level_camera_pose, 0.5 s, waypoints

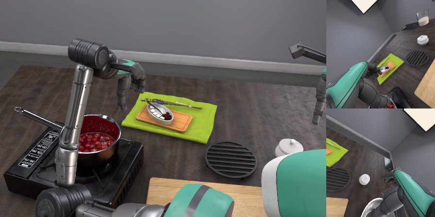R 404 481 680, 0 100 0, 44 0 90, 96, tips 15 -12 123, 21 106 124, 4 106 125, -13 107 122, -28 104 102. L -59 504 727, 9 99 11, -45 14 -88, 64, tips 15 -7 124, 21 -87 125, 4 -87 125, -12 -86 122, -27 -92 108. Camera 831, 2 59 80, 100 -4 0
R601620420500600500544500590096t500500500i500500500m500500500r500500500l500500500 L485626432509599511455514412064t500500500i500500500m500500500r500500500l500500500

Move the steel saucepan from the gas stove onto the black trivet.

L455635429522594528455535418037t501476497i500513499m500507499r500503500l500507501
